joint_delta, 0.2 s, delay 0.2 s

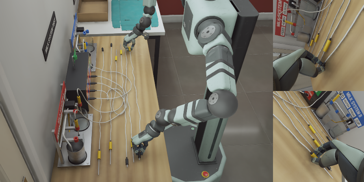R joints 109 54 -8 115 -28 32 -70, 371 -368 20, 0 -1 -100, 100 5 0, 8, tips 13 29 105, 20 49 106, 5 49 105, -8 36 46. L joints 50 83 75 117 -6 49 -104, 368 407 19, 2 33 -94, -100 2 -1, 0, tips 12 -30 104, 14 -48 105, 6 -37 53, -8 -32 49. Torso joints 834. Base. Camera 437 1112 1039, -6 -73 -68, -100 7 1

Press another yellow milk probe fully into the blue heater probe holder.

R741519355610493480536492t503518493i498491496m500492496r500500500 L591576573610709471538500t504482492i502516493m500500500r500500500 B500500500
